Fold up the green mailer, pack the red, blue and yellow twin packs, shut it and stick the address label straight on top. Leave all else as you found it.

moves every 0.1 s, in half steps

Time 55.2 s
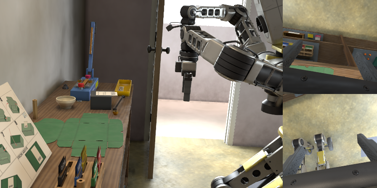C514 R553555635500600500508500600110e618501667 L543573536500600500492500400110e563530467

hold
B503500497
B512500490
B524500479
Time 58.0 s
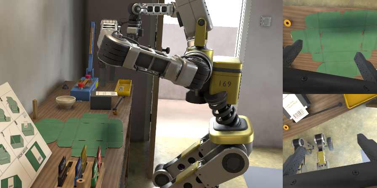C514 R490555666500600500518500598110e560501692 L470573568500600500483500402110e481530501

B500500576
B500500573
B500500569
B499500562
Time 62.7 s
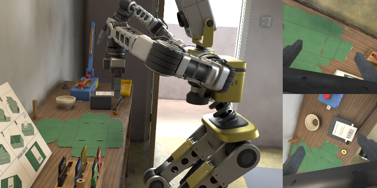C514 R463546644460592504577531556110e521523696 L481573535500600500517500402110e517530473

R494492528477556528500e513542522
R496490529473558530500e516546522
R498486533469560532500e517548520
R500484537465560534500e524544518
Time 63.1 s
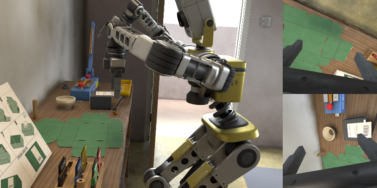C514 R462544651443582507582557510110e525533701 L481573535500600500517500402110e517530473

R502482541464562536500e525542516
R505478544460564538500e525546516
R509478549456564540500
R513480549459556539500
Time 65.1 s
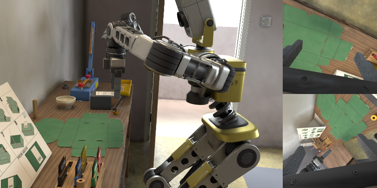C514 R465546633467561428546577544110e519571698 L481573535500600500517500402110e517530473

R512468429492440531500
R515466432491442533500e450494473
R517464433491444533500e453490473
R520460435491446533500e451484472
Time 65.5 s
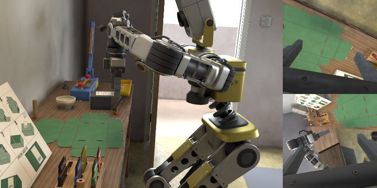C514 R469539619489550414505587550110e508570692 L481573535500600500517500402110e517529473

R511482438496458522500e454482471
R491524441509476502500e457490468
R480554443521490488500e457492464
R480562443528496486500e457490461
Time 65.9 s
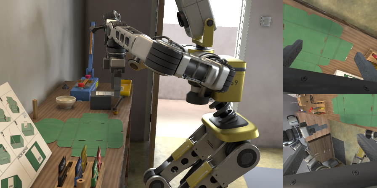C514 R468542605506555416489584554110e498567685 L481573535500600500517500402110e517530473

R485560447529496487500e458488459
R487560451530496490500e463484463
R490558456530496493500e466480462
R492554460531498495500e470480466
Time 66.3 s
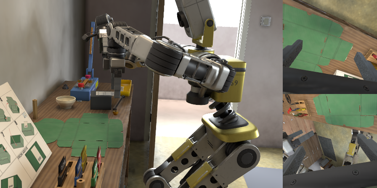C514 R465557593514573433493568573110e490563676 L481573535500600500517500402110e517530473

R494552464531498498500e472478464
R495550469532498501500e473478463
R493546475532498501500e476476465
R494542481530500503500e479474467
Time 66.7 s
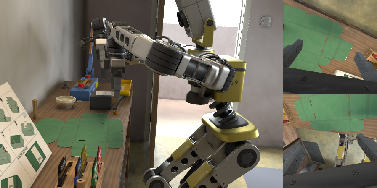C514 R464567587515587453492548587110e484558668 L481573535500600500517500402110e517530473

R495540484529500504500e483476473
R494538488528500506500e484478471
R492532491528502506500e486476472
R492528494525502506500e489476477
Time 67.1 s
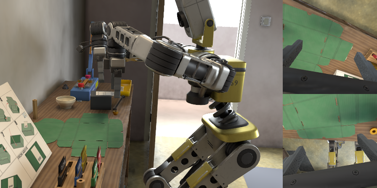C514 R462575584511596472492529595110e480553662 L481573535500600500517500402110e517530473

R491526498522500507500e489480477
R492522501521500508500e493480480
R492518501520502507500e493484480
R492514501518502506500e495486484
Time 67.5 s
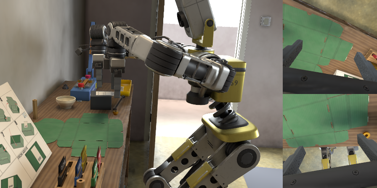C514 R460579584506599488491513599110e478549657 L481573535500600500517500402110e517530473

R493514502515502506500e497484488
R493512502514502505500e497486488
R495508504511502506500e497490488
R495506504509500504500e497494490
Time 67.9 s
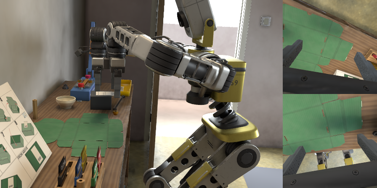C514 R459582585501600497492503600110e478546654 L481573535500600500517500402110e517530473

R496506502506500502500
R497504500503500502500
R499502502
hold
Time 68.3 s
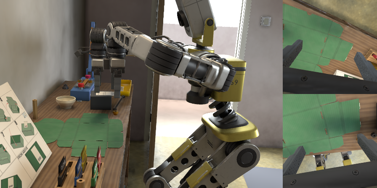C514 R459583585500600500492500600110e477546653 L481573535500600500517500402110e517529473

hold
hold
R500518500501500498460e502490504 L467520491500506500460
R500538500501502498460e502490504 L434542479500510500460
R497556500500502500460e501512506 L422574475500512500460
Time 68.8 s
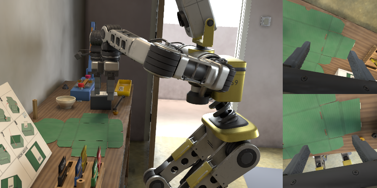C514 R459586585500600500493500600074e478544654 L474577533500600500514500401070e515532474

R500566500500500500460e501526508 L429596478500512500460
R502562501500500500465 L452604484
R500546500 L479592492
R500524500 L494554498500502503500
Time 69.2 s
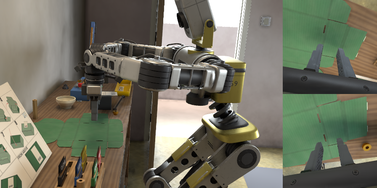C514 R459598585500600500493500600030e478550655 L463595529501600500509500400030e511543476

hold
L500502500
hold
R500506500 L500506500
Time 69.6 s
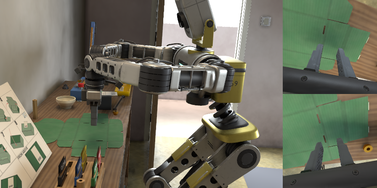C514 R459600585500600500493500600030e478550655 L463600529500600500508500400030e511544475

R500534500 L500532500
R500562500 L500562500
R500572500 L500574500
R500566500 L499568502e495524504
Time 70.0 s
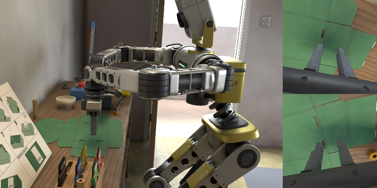C514 R459611585501600500493500600030e478555655 L463611529500600500508500400030e511549475

R500554500 L499554502
R500540500 L500538500
R500522500 L501522498
R499508502500498500500 L500506500500498500500
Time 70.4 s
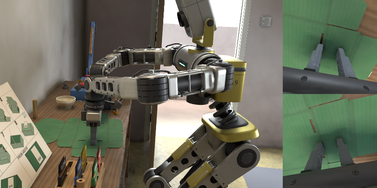C514 R459619586500600500493500600030e478559655 L463619529499600500508500400030e510552476

R489508504500492500500 L505508504498492499500
R481508509500486500500 L510508510498486499500
R474508511500482500500 L515508513501482498500
R473508510500482500500 L515508516501480498500
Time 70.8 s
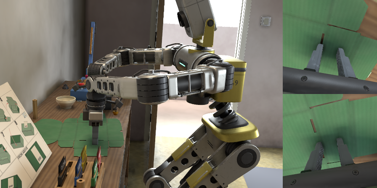C514 R456619586500600500484500599030e478559655 L464619531499600500516500401030e510552476

R473508510500482500500 L515508516500480497500
R474508508500482500500 L515508516500482497500
R484508505500488500500 L512508511
R492504504 L506502505
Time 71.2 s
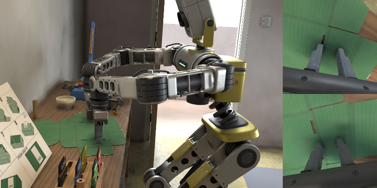C514 R451619588500600500473500596030e478558654 L466619533500600500528500404030e510552477

R501480506 L509480502501500498500
R511454513498500499500 L518454499503500500500
R539448531494500498500 L549448494508500503500
R562466551490500497500 L578466488512500504500
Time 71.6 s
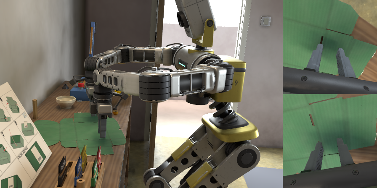C514 R453613590500600499472501596030e480555660 L470613533499600502528502404030e513549473

R568480553488500496500 L584480487512500504500
R558484545488500496500 L572484491510500503500
R535492526 L544492495
R513498509
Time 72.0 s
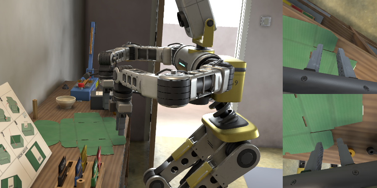C514 R467608601502600490473510596030e487555674 L487608531496599510528510404030e524549463

hold
hold
R502526497500504500500 L496526495501504498500
R506552495500506500500 L493552490500506500500e500514497
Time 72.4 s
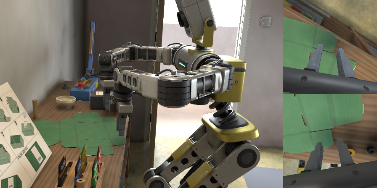C514 R467610600503600490474510596030e487556674 L486610531497599510527510404030e524550463

R508554496e501520498 L494554491500504500500e501516498
R504538498500502500500 L500538497
R500520500 L501520498
hold
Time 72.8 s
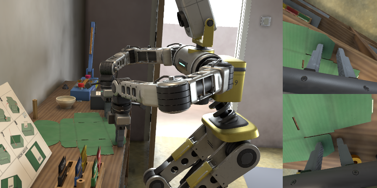C514 R468619600503600491476510597030e488559674 L486619529498599510525510404030e524553463

hold
R502502487 L496502512
R505502476 L492502524
R504502481 L495502521
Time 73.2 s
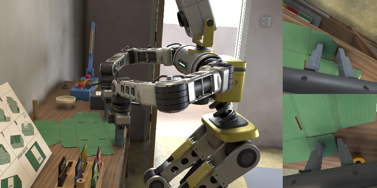C514 R469619598502600491476509597030e486560672 L485619532498600510525510404031e522553465

R502500491 L497500510502502501500
R503494490496500499500 L497494510504502501500
R502484487491500498500 L497484515508502503500
R507462478485500497500 L495462524514500505500
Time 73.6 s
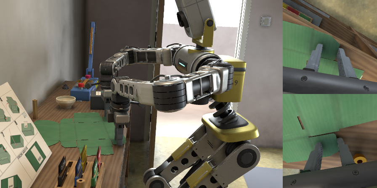C514 R468618597503600490477510597032e486559672 L485618532498600510525510404032e522553465

R509452472481498496500 L494452528519500504500
R504492495482498497500 L499490504519502504500
R495542524488498496500 L507540478
R497544518492500497500 L506542482509500502500
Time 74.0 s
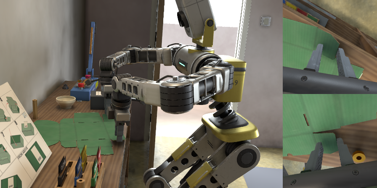C514 R468616598505598482476519595030e489560676 L485616531496598519524519405030e527554461

R501510496491500498500 L499510504508500503500
R508472476482500497500 L492472524516500505500
R508446466475500494500 L491446536525500506500
R514440448469500492500 L488440553533500509500
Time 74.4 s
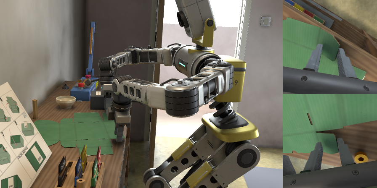C514 R469614596507596473477527593032e491560679 L485614533494596527524527407032e530554459

R518456431466500492500 L485456568536500509500
R519480424470500493500 L481480576530500507500e479508515
R521504421478500493500 L480504577521500505500e464514526
R516536437484500495500 L484536563516500505500e471530523
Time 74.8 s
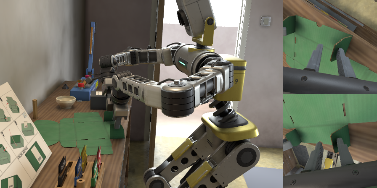C514 R473607580512587452479550584030e489562675 L481607550488587548521550416030e526556462

R510556460485500497500 L490556540515500503500e488540513
R504540481 L496538519e496522505
L500514507
L500504503502500501500
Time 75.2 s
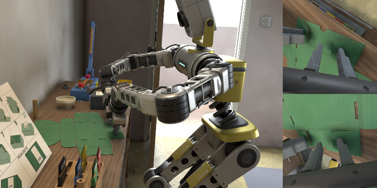C514 R474614574513583446480555581030e489568673 L479614555486583554520555419031e524560464

hold
hold
R500498500502500501500 L500498500498500499500
R498476506515500503500 L502476494485500497500
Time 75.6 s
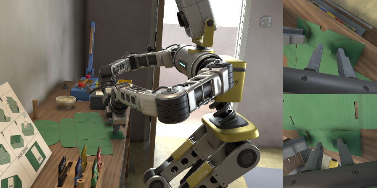C514 R474614574513584447480555581030e488568673 L479614555486583553520555419030e524560464

R493450520530500507500 L504450481469500492500
R485436541540500510500e473432475 L505436456458500489500
R471442556544500510500 L499442437457500488500
R432466552538500508500 L464466421464500491500
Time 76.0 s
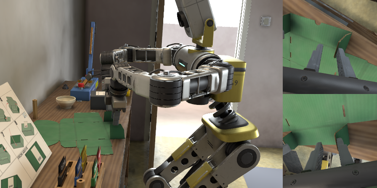C514 R471602582507596471477529593030e483556668 L480603547493595529523530408030e519549467

R393494538526500505500 L424492414473500493500
R369514526518500503500 L398512415482500494500
R364524519512500504500 L389522421487500498500
R369532513509500504500 L390534427490500497500e467508535
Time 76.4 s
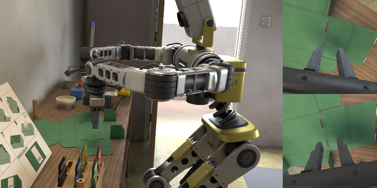C514 R449603588505599486477515596030e479553658 L463603531497599515524516404030e514548471

R383544511508500503500 L400544436491500498500e467512538
R419556505505498504500 L429554458
R457562501 L461562479
R481552499500500503500 L483552493
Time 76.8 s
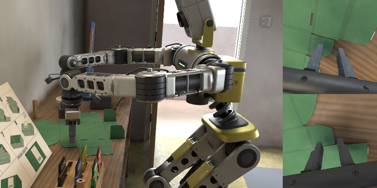C514 R427614590503599490476510596030e476557646 L445614519498599511525511404030e509552478

R494540498 L494538498499500502500
R498520499 L499520502
hold
hold
